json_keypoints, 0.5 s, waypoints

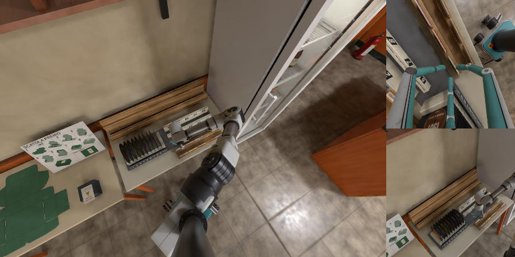R 373 -297 96, 0 0 -100, -18 98 0, 32, tips 0 -23 199, 19 11 199, -19 11 199. Base. Head -49 64. Camera 14 -57 1269, 29 -32 -90, -75 -66 0
{"arm": {"points": [373.8, -297.0, 216.1, 378.0, -322.9, 96.2, 368.8, -271.6, 96.1], "thumb": [0.0, -22.7, 198.9], "index": [19.5, 11.2, 199.2], "middle": [-19.5, 10.9, 199.2]}, "base": [0.0, 0.0, 0.000], "head": [-0.850, 1.121]}

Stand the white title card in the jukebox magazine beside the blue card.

{"arm": {"points": [365.7, -290.3, 195.8, 369.9, -315.7, 75.8, 360.7, -264.7, 75.9], "index": [18.5, 10.8, 199.3], "middle": [-18.5, 10.4, 199.2]}, "base": [0.1, 0.0, 0.000], "head": [-0.848, 1.121]}
